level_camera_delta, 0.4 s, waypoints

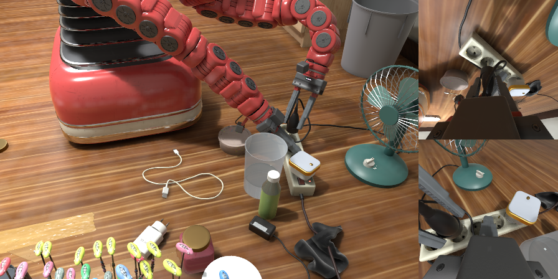R 248 659 721, 70 66 -27, -36 0 -93, 0. L 244 611 788, -32 87 -39, 77 0 -64, 34. Camera 713, 0 65 76, 100 0 0

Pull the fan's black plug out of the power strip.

R493512503501500503501 L499491500501500501466
